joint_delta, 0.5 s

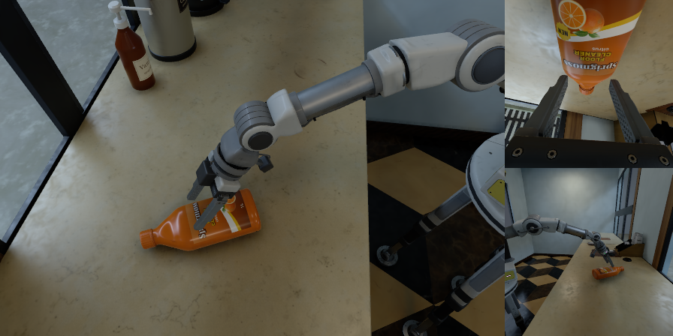R joints -54 66 20 44 -15 39 -6, 391 712 97, 17 52 -84, -95 32 0, 60. Torso joints 304. Camera 47 794 718, 48 -31 -82, -58 -81 -3

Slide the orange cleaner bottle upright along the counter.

R497519498486499494498500
